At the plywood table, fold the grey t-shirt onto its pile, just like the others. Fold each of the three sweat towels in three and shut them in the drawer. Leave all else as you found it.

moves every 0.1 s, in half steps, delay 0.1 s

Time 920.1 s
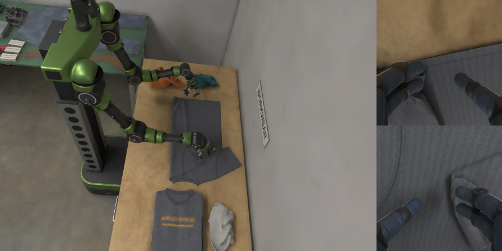C555 R562883466508600500404508472042t500469645i512528646m488529647e454829469 L539884593499600500594500467036t500527646i512474647m488474646e437838587

R472514500501500506500 L460510481499494504500
R474516500501500506500 L462512483
R478520501501500506500 L466516483501494504500
R480522501 L472518486502494502500
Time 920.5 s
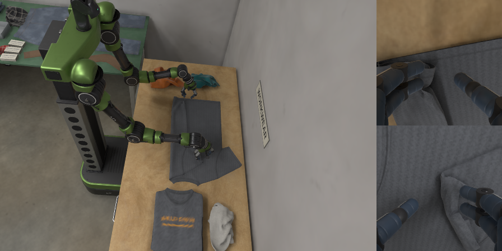C555 R558886466506600500404505472050t500466645i512533647m488533646e451830469 L533886590498600500595502469036t500527646i512474647m488474646e432840586

R484522500499500504500 L476520487501494504500
R488524500499500504500 L477524489500494502500
R490526501499500506500 L481528491499494504500
R492528501 L483532494500492502500
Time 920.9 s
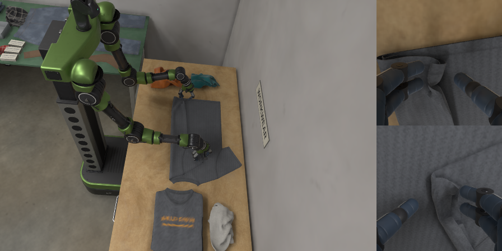C555 R555889466503600500404503472050t500466645i512533647m488533646e450831469 L529889588496600500596504473036t500527646i512474647m488474646e428841585

R494526499499500504500 L486530496500494502500
R496520499 L490524497500496502500
R498512500 L494514497
hold
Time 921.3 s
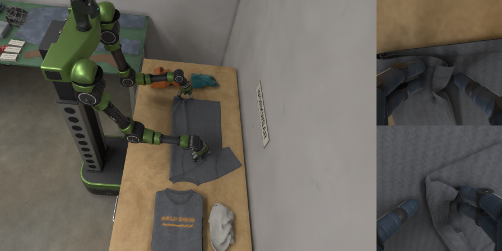C555 R554894466500600500404500472050t500466645i512533647m488533646e451831469 L527894587495600500597505476036t500527646i512474647m488474646e426841585

L498502500
hold
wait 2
R498500500t500505500i500495500m500495500 L500500500t500495500i500505500m500505500
R498502500
